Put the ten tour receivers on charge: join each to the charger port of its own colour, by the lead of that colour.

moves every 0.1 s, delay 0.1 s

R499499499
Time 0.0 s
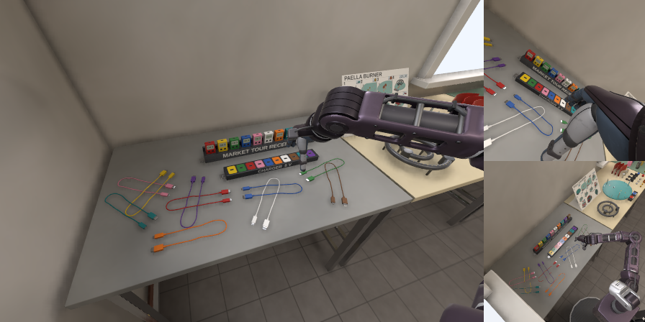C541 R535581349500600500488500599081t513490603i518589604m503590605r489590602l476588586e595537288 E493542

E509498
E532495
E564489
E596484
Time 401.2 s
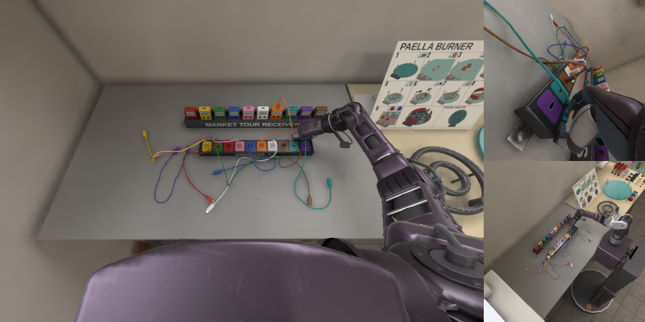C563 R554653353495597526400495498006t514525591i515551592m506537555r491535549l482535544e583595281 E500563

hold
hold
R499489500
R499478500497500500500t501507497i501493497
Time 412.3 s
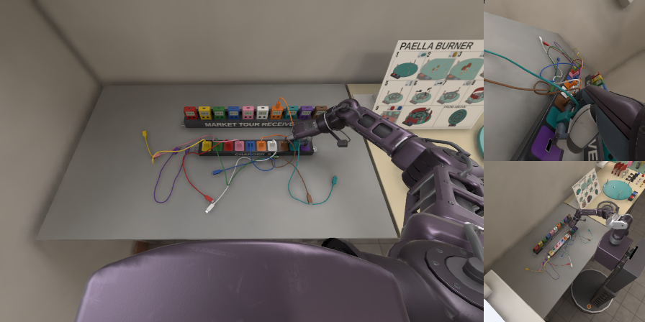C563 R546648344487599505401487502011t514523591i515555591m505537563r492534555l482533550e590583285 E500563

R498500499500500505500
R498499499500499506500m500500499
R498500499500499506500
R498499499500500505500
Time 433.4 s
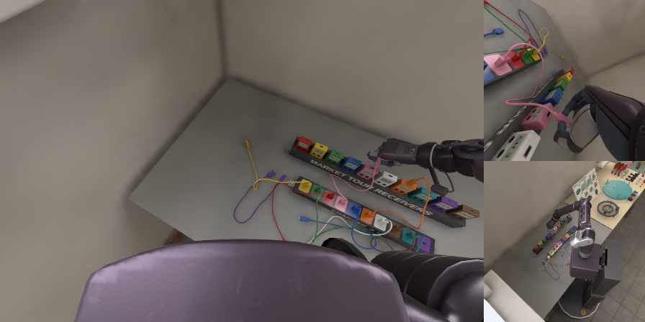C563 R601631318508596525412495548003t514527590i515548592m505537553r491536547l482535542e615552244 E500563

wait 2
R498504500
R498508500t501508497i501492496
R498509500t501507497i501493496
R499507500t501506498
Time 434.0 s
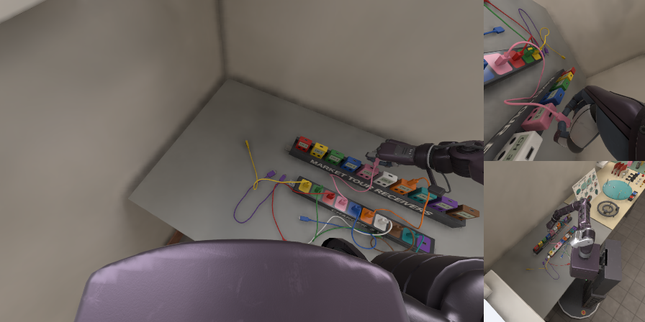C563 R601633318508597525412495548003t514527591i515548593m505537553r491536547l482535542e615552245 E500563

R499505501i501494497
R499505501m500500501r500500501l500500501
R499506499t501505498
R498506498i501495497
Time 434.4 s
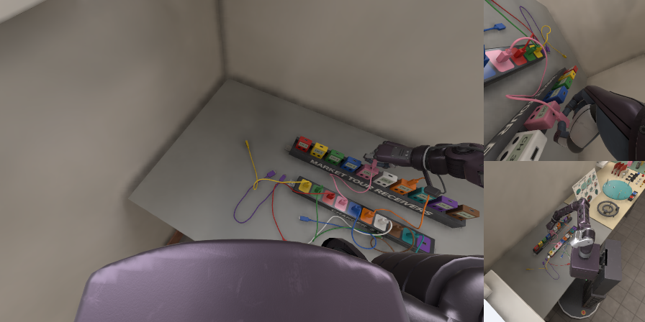C563 R601635318508596525412495548003t514526591i515548592m505537553r491536547l482535543e615552247 E500563

R497505497m500500501r500500501l501499501
R497503497
R497502497m500500501
R498502498m500500501r500500501l500500501
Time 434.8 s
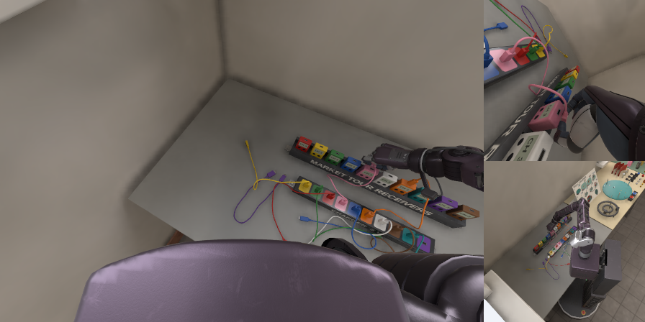C563 R600637317508596525412495548004t514526590i515548592m505537554r492536548l482534544e615552248 E500563

R498502498
R498502497500499500500m500500501
R497501497
R497501497
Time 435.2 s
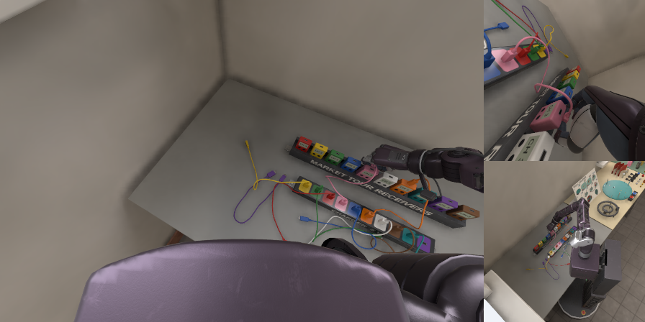C563 R600638317508596525412495547003t514526590i515548592m505537555r492536549l482534545e615552248 E500563

hold
hold
R500491501497500501500t502506498
R501481505493500504500t502509497i502492496
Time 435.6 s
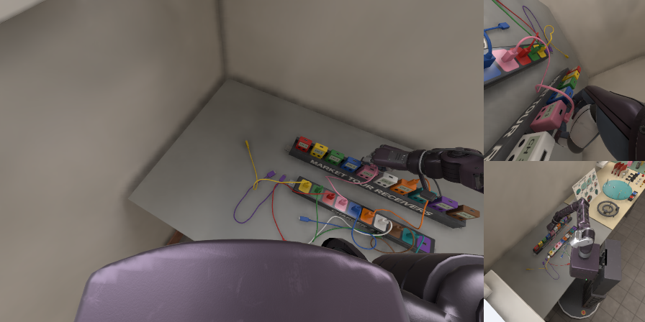C563 R600638317508597525412495547004t514526590i515548592m505537555r492536549l482534545e615552248 E500563

R499474501484500509500t502510496i502490495m500500499r500500499l500500499
R495475492474500514500t501509496i501491495m500500498r500500498l500501499
R489485481469500517500i501491495
R486497475470500516500t501510495i502490494l500501499e495504520
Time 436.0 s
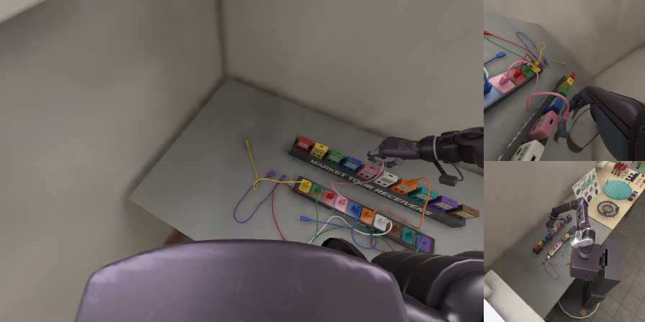C563 R599629315494600500413495549003t514527591i515548592m505537554r492536548l482535544e615551251 E500563

R488509480479500511500m500501499e496507517
R493516490490500505500r500501499e496509514
R498513499
R501506503502500499500
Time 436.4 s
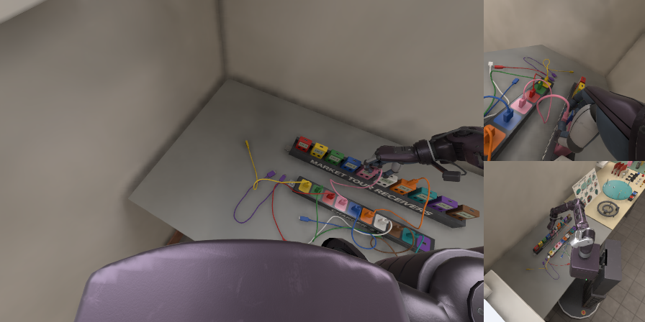C563 R595633308481595476414495550004t514527591i515548592m505538553r492536547l481536543e613553257 E500563

R502499506508500496500
R503497507513500493500
R503496507516500491500
R503497506517500491500
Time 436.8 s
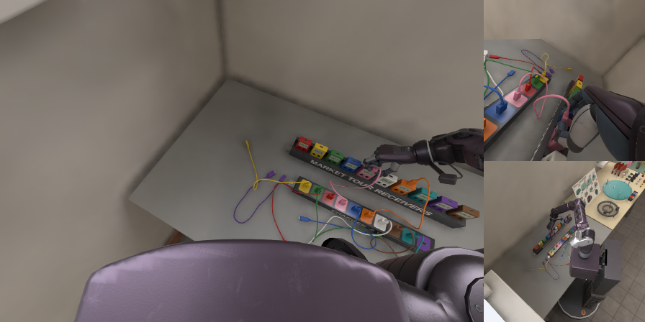C563 R596633311488599490413495549004t514527591i515548592m505538553r492537547l481536543e614553254 E500563

R503498506516500491500
R502499504514500492500
hold
R499499501503500498500
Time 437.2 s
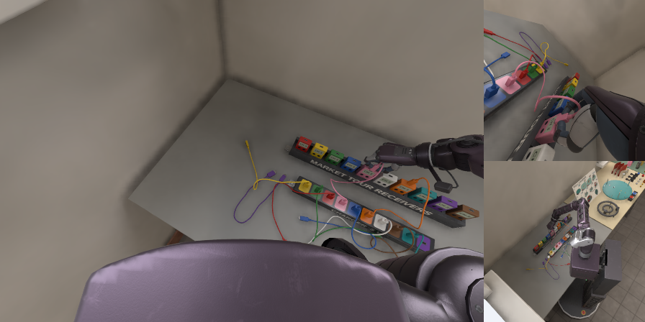C563 R598633313498600507413495548004t515527591i515548592m505538553r492537547l481536543e615552248 E500563

R498498500
R498497498
R498494498499500501500
R499491499497500502500
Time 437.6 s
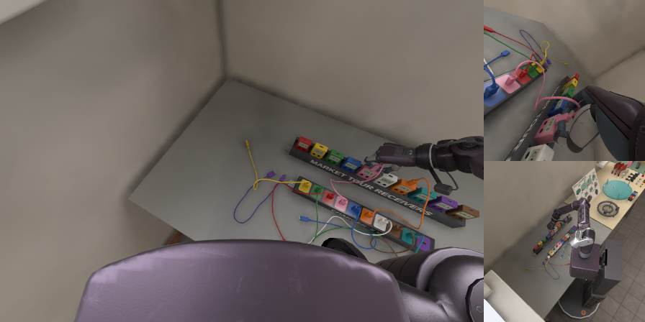C563 R598632312499600508412495548004t515527591i515548592m505538553r492537547l481536543e615552246 E500563

R499492500
hold
hold
hold
hold
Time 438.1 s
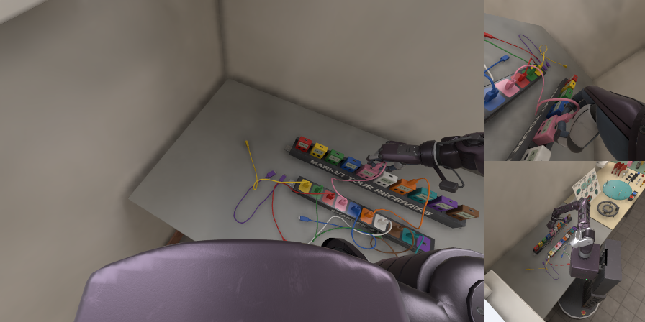C563 R598630312497600506413495548004t514527591i515548592m505538553r492537547l481536543e615551246 E500563

R500495504498500501500
R502491507497500502500t502515492i503486491r500499501
R502492507497500501500t503521488i505481486
hold
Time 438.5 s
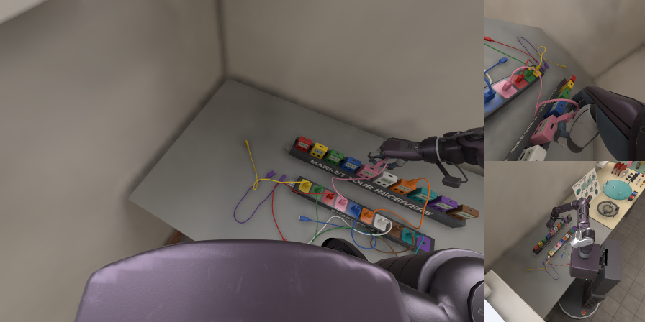C563 R598628314495600503413494548004t514527591i515548592m505538553r492536547l481536543e615551247 E500563

Rt503521487r500501499
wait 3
R499500500
hold
R499501500
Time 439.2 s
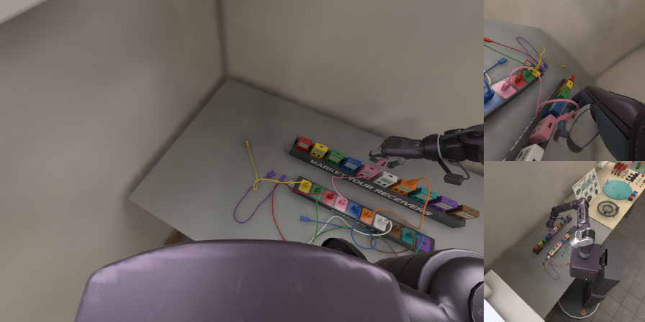C563 R599627314496600502413495548003t515527591i515548593m505538553r492537547l481536543e615551248 E500563

hold
hold
R499499499
hold
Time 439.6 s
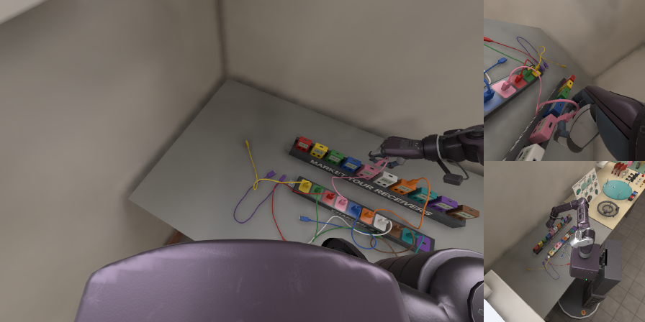C563 R599628314495600502413495548003t515527591i515548593m505538553r492537547l481536543e615551249 E500563

R499501499501501500500
R500505499502502498500
R500507498502502498500
R499507499
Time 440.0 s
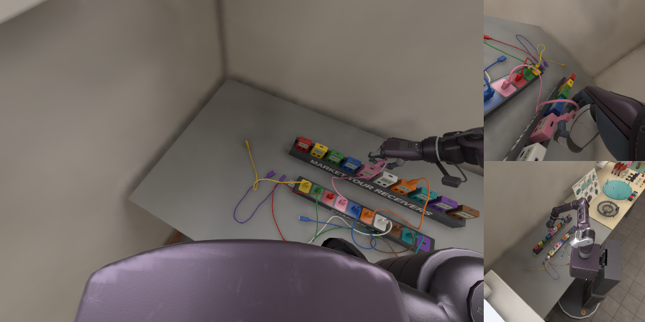C563 R599629314497600504413495550003t515527591i515548593m505538553r492537547l481536543e615551248 E500563

R499505499
R499503500
R499502500
R498502500
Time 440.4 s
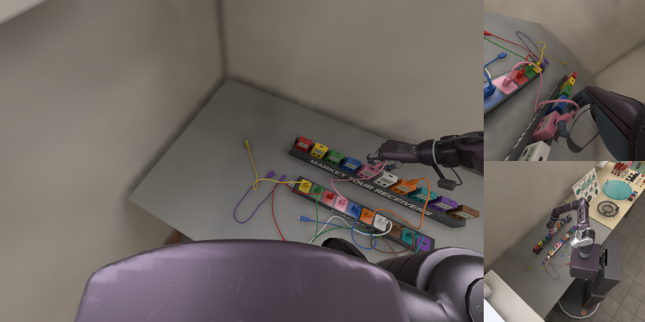C563 R599631314497600505414495550003t515527591i515548593m505538553r492537547l481536543e615552248 E500563

R499502500
R499501501500498500500t503522487i505480485
R499501502
R498501501500500500500
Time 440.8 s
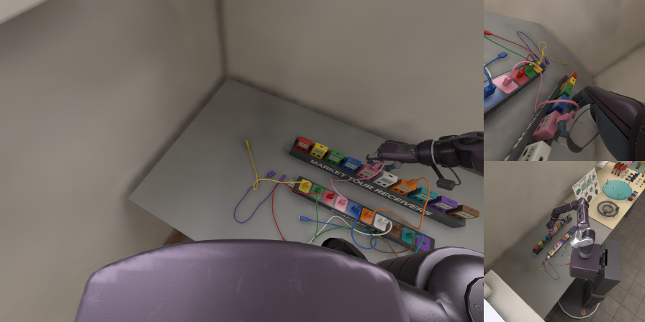C563 R599632314497600505413495549003t515527591i515548593m505538553r492537547l481536543e615552249 E500563

R497500499500503499500
R498500497500505499500
R499500497
R501500499500500500500
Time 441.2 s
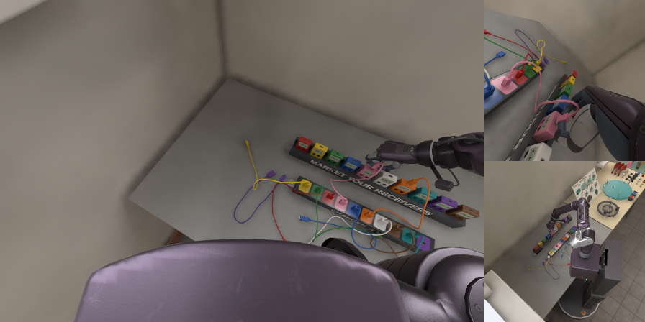C563 R599632314498600505415496553003t514527591i515548593m505538553r492537547l481536543e615552247 E500563

R501501500500496500500
R501501502500495500500
R500501502
R499502500500500500500
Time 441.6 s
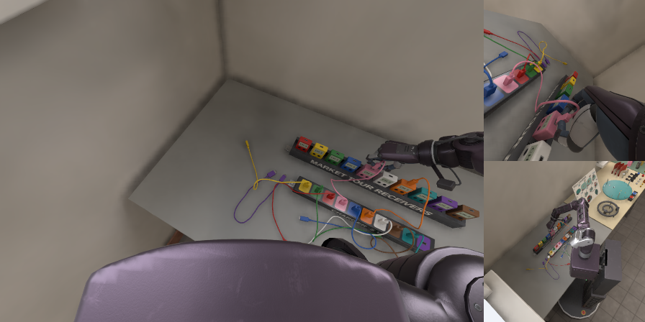C563 R599632314498600505413496549003t515527591i515548593m505538553r492537547l481536543e615552249 E500563

R499502499500502500500
R499503499
hold
R499504500
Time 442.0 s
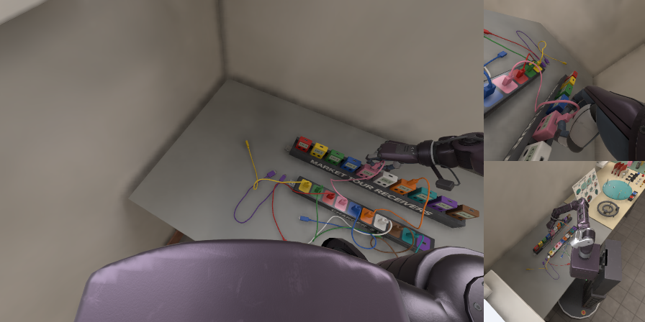C563 R599632314497600505414495550003t514527591i515548593m505538553r492537547l481536543e615552249 E500563

hold
hold
hold
R498504498t504526481i506475479
R498505498499501500500t505527480i507475478
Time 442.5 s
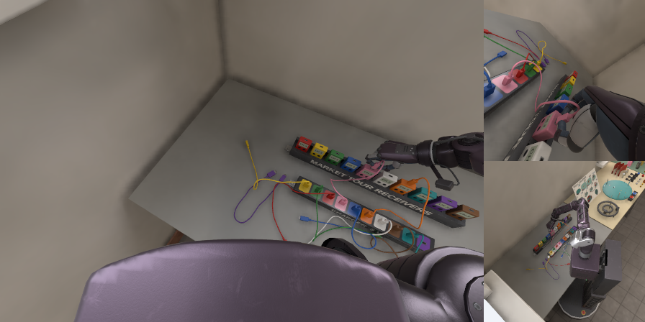C563 R599632314497600505414495550003t514527591i515548593m505538553r492537547l481536543e615552249 E500563

R499506499499502500500i507474477
R500506500500503500500
R500506499500501500500
R499506497499498500500
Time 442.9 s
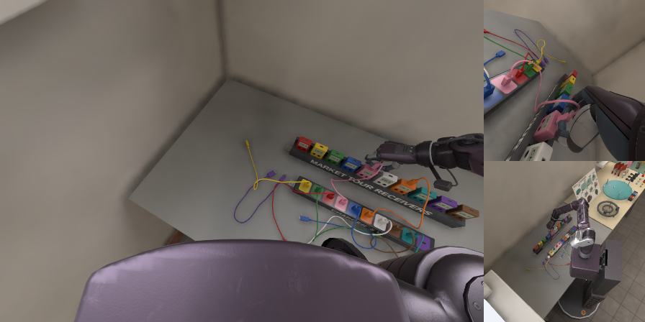C563 R599633314498600505415495552003t514528591i515549593m505538553r492537547l481536543e615552249 E500563

R499505499499496500500
R499504500500496500500
R499504500
R498503499500502500500
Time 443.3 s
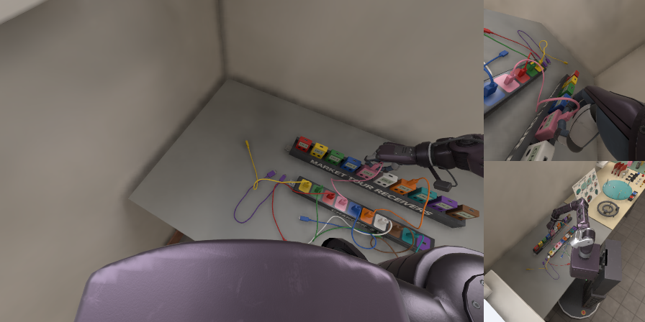C563 R599634314497600505413495549003t515528590i515549593m505538553r492537547l481536543e615552250 E500563

R499503500500504500500
R500503500500504499500
R500503500499501499500
R499503499499498500500
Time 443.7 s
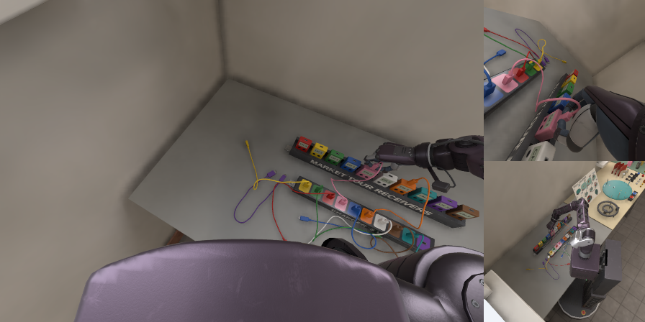C563 R599634314497600505415495552003t516528590i515549593m505538553r492537547l481536543e615552249 E500563

hold
R499503499500499500500
hold
hold
R499502499
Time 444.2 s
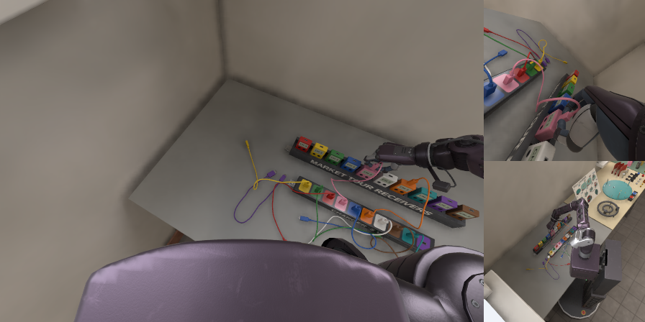C563 R599634314497600505414495551003t516528590i515549593m505538553r492537547l481536543e615552250 E500563

hold
R500501500
R500500500
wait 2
Rt502521486i505478484
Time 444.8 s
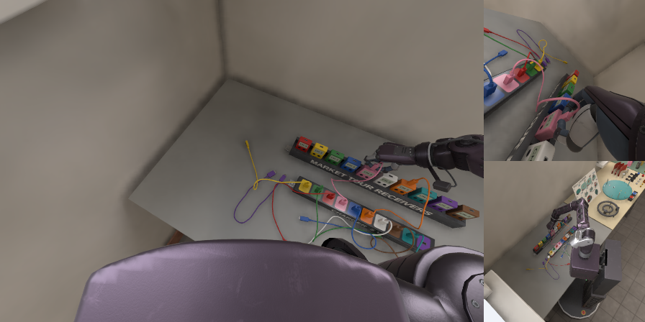C563 R599634314497600504414495551003t516528591i515549593m505538553r492537547l481536543e615552250 E500563

Rt500508496i501491496
R499501499t500499500i500501500
Rt500497500i500503500
Rt500495500i499506500
Rt500495500i500506499m500499504r500498503l501498502
Rt499498500i499503499m500498506r500499503l501497503
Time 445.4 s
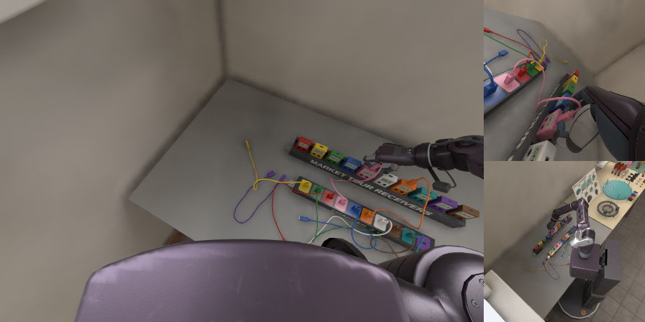C563 R599634313497600504414495551008t516525590i515553593m505538553r492537547l481535543e615552249 E500563

Rt499501500i500500499m500498506r500498505l500499503
Rm500500505r500499503l500499502
Rm500500504
Rr500500502l500500501
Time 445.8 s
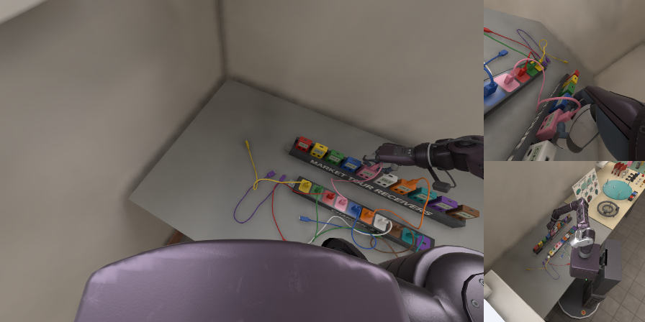C563 R599634313497600504414495551008t515524590i514555592m505536560r492534552l482533546e615552249 E500563

Rl500500501
R499499500
Rr500500502l501500501
Rl501500501
R499499500l500500501
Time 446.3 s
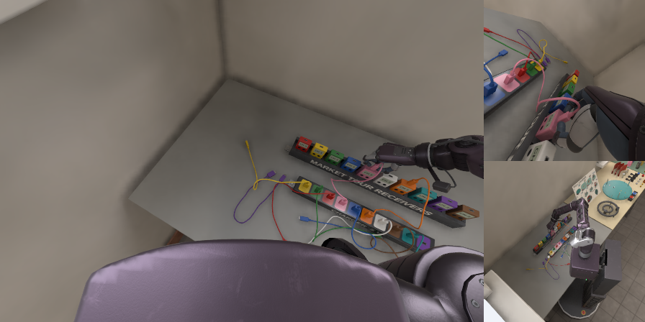C563 R599634314497600504414495551008t515525590i514555592m505536562r492534555l482533548e615552249 E500563

R499498500r500500501l500500502
R499497500
R499495500
R499493500498499501500
R499491499497499502500
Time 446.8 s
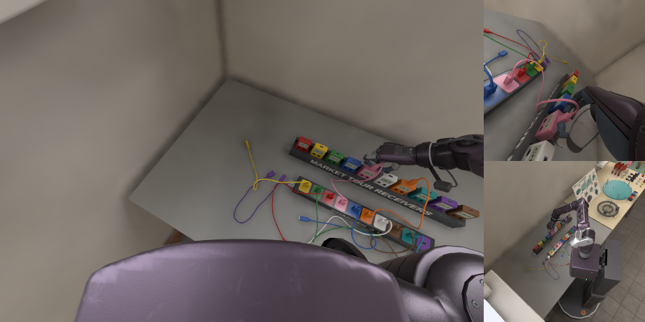C563 R599633314497600504414496551008t515525590i514555592m505536562r492534555l482533550e615552249 E500563

R500489499495498503500
R501487499495498503500
R500490500
hold
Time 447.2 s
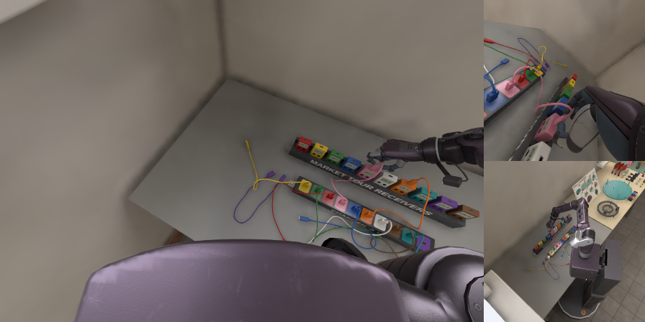C563 R599629313494600499413495549008t515525590i514555592m505536562r492534555l482533550e615552249 E500563

hold
hold
R498501500t500504500i501495500
R498501501
Ri501495500
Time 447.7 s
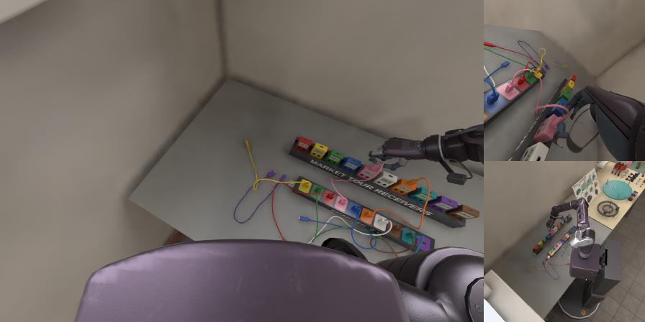C563 R599628313493600498413495549007t515525590i515554592m505536562r492534555l482533550e615552249 E500563

R499500500t500502500i500497500
R499502500i500498500
R499503500t500502500
Rt500501499i500497499
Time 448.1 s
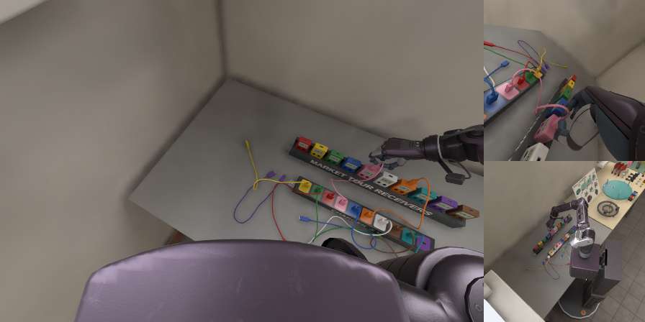C563 R599629313493600498413495549001t515529591i515549592m505536562r492534555l482533550e615552250 E500563

R499499500t501506497i502492496m500500498r500500498l500500499
R498500499t500501499i500498499m500501500r500499500l501500500
R498502499t500505498i500496498m500500499r500500499l500500499
R498504499t500506497i500494497m500500497r500500497l500500498
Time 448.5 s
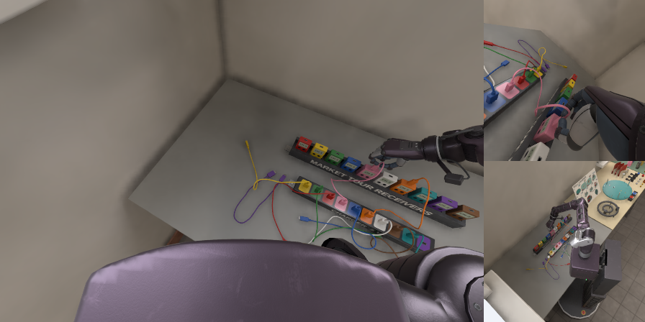C563 R599629313493600498413495549000t515531590i516546591m505536561r492534554l482533549e614552250 E500563

R499505500t501505498i501495497m500500497r500500497l500500498
Rm500500497l501500498
Rm500500497r500500498l501501498
Rt501507498i502493497r500500498
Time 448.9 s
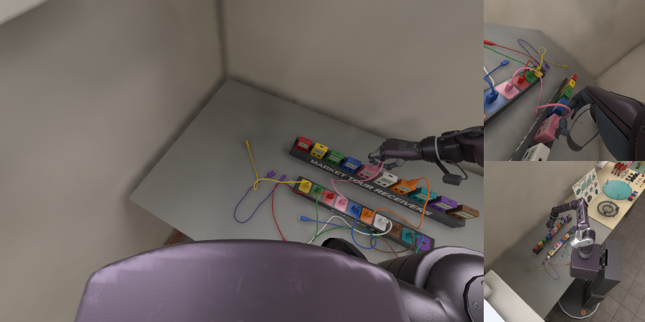C563 R599630314493600498413495549000t515531589i516546591m505537558r492534552l482533547e615552251 E500563

Rt501509497i502491496m500500497r500500498l500500498
R499504499t501510496i501490495r500500498l500500498
R499503499t500508497i499492496l500500499
R499501499t501500500i497500499m500500503r500500501l500500501
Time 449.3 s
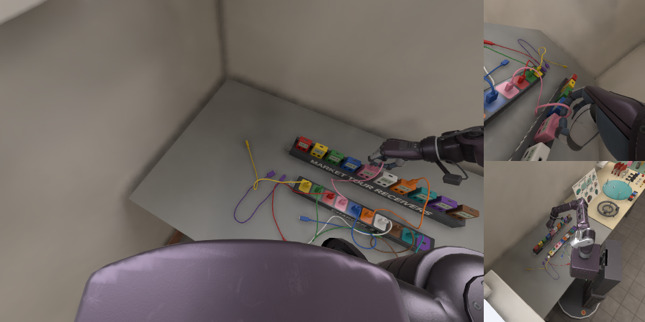C563 R599630314493600498413495549000t514532589i520544590m506537555r492534550l482533545e615552251 E500563

R498499500t501490503i497511502m500499506r499501504l500499503
R498498501t501487504i498515503m500500507r500500505
R499497501t500486504i498515502m500501506r500500504
R500497500t500488502i498507500r500500502l500500501
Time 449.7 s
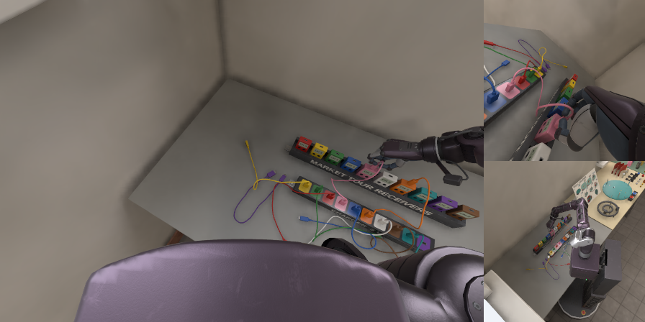C563 R599629313493600498413495549006t515526590i516554592m506536561r492534553l482533547e615552250 E500563

R500497499t500491501i499502500m500500501r500500502l500500501
R499496500t499497500l500500501
R499490500t500502499l500500501
R500482501t500504499l500500501
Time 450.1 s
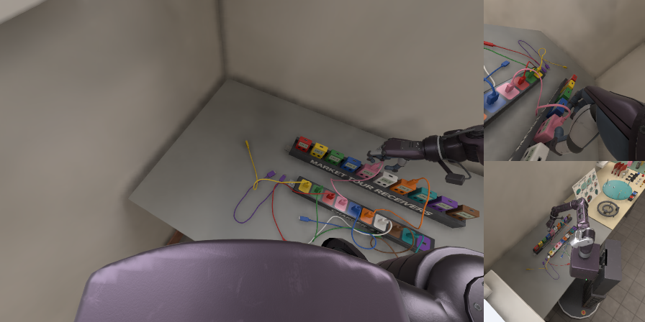C563 R599628313493600498413495549018t514517591i514559592m506537563r492534555l482533548e614552249 E500563

R499474499l500500501
R496468495502500500500
R492467487503500499500
R488470478503500498500e499499462
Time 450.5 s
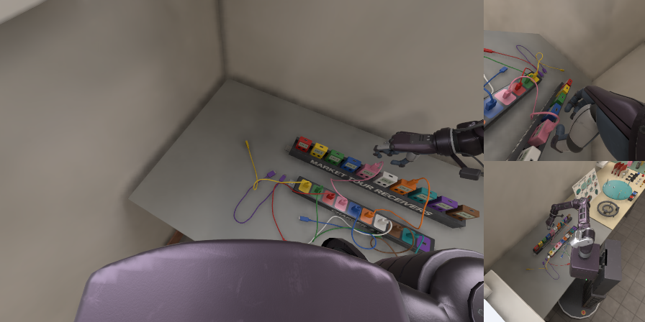C563 R599619313493600499413495549014t514520590i514558592m506536563r492534556l482533549e615550244 E500563

R488479478503500498500e498503467
R492489488
R496497497
hold
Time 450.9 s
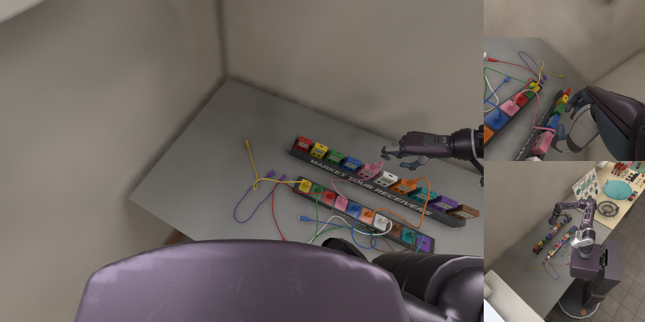C563 R595610306496600503413495549014t514520590i514558592m506536563r492534556l482533549e615550233 E500563

hold
R483500509499498500500t500499500
R465501517500496500500t500502500i500497499m500500499r500500499
R448502526500492500500t499500500i500499500m499500500r499500500
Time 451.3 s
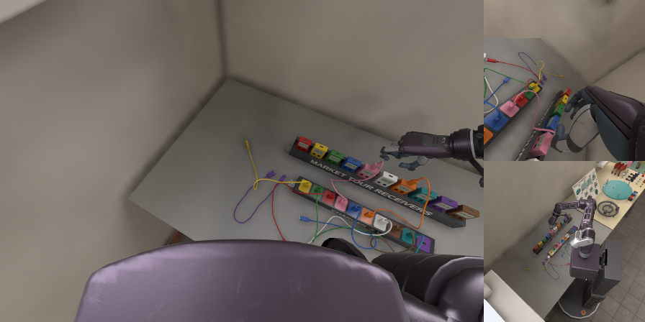C563 R593610307495600503412495548014t514520590i514558592m506536563r492534556l482533549e615550234 E500563

R441503530500489500500t500502500i500497499m500500499r500500499
R437504531500485500500t500500501i500501500m500500501r500500501
R437503531500484500500t500500501r500500501
R437503531500483499500r500500501
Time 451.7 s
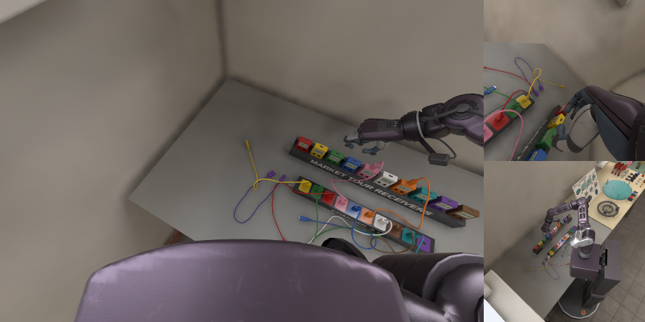C563 R569612319495600501405495532012t514522591i514557591m505536562r492534556l482533550e613550258 E500563

R437502531500482499500t500500499r500500499e477498566
R437503531500481500500t500500499r500500499
R438503531501481500500m500500499
R438508530501482500500
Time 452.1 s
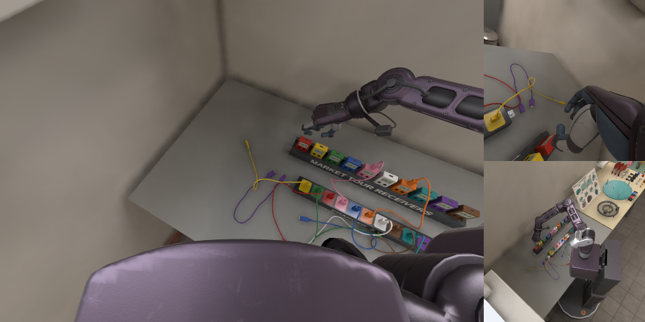C563 R544613332496600500400496507013t514521590i514558591m505536563r492534555l482533550e602550284 E500563

R440515528501482499500
R443525526500483500500
R447535524500484500500
R452544522501485500500
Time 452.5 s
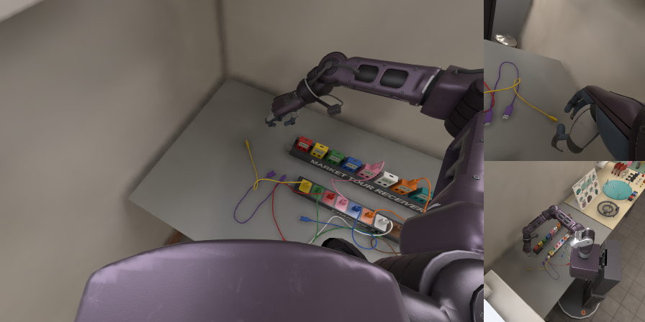C563 R524619342497600499401497486013t514521590i514558591m505536562r492534555l482533550e587554300 E500563

R457548520501487499500
R463549517501491500500
R471545513
R483536508
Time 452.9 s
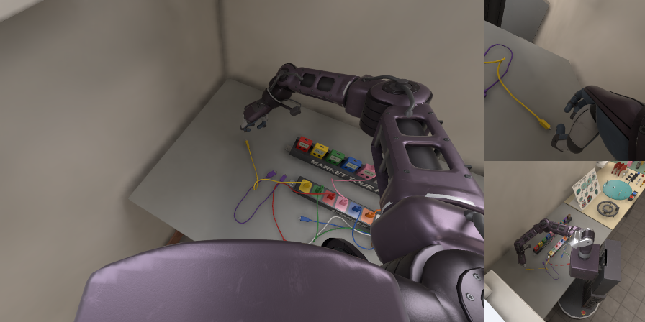C563 R507637350497600498405497468013t514521590i514558591m505536562r492534555l482533550e562568310 E500563

R493525504
R499513501501500499500
hold
hold
